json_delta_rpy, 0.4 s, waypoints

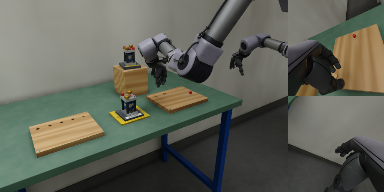R 612 -204 945, 5 -22 -97, 99 -12 7, 96, tips 15 -12 123, 26 105 124, 5 106 125, -16 106 122, -40 102 103. L 488 351 971, 0 1 -100, -70 71 1, 23, tips 15 -27 124, 22 -66 125, 5 -66 125, -11 -40 66, -27 -38 59. Base. Camera -517 721 1365, 88 -25 -40, -28 -96 -3

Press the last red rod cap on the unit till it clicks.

{"right": {"position": {"x": 0.1, "y": 0.0, "z": 0.1}, "rotation": {"roll": 0.1, "pitch": 0.0, "yaw": 0.0}, "thumb": {"thumb_x": 0.0, "thumb_y": 0.1, "thumb_z": 0.0}, "index": {"index_x": 0.0, "index_y": -0.1, "index_z": 0.0}, "ring": {"ring_x": 0.0, "ring_y": -0.1, "ring_z": 0.0}}, "left": {"position": {"x": 29.5, "y": -145.5, "z": -38.5}, "rotation": {"roll": 0.0, "pitch": -0.1, "yaw": -23.2}, "grip": 0.26, "thumb": {"thumb_x": 0.2, "thumb_y": 0.7, "thumb_z": -0.2}, "index": {"index_x": 0.2, "index_y": 0.1, "index_z": 0.0}, "ring": {"ring_x": 0.0, "ring_y": -0.1, "ring_z": -0.1}, "little": {"little_x": -0.1, "little_y": -0.1, "little_z": -0.1}}}
